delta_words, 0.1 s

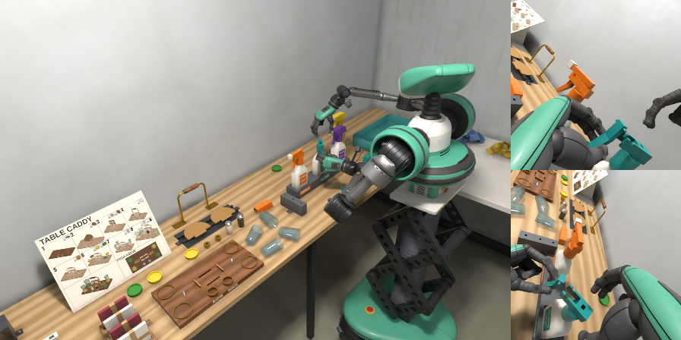R 283 820 1649, 0 100 0, -98 0 -22, 56, tips 15 11 124, 24 82 125, 6 82 125, -10 40 66, -21 39 59. L 267 897 1566, -28 8 96, 95 14 27, 9, tips 16 -33 124, 24 -58 125, 6 -55 125, -10 -43 56, -22 -42 51. Base. Camera 1100, -4 52 85, 100 7 0

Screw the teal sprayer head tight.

R left 1 near 1 cw 2t500500500i500500500m500501500r500500500l500500500 L right 0 tipaway 0 close 9t500484495i499506498m499508496r500501500l501500500 B500500500
